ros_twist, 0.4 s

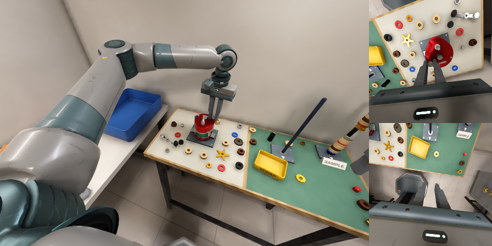R 435 -247 1047, 0 0 -100, 8 -100 0, 29. L 632 136 902, 0 0 -100, 7 100 0, 18. Base. Camera 130 36 1318, 66 33 -68, 44 -90 0

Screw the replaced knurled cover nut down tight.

right_twist: {linear: {x: 0.000, y: 0.000, z: 0.000}, angular: {x: 0.00, y: 0.00, z: 0.00}}
right_gripper: {position: 0.029}
left_twist: {linear: {x: 0.000, y: 0.001, z: 0.000}, angular: {x: -0.02, y: -0.01, z: -1.51}}
left_gripper: {position: 0.000}
cmd_vel: {linear: {x: 0.000, y: 0.000}, angular: {z: 0.000}}
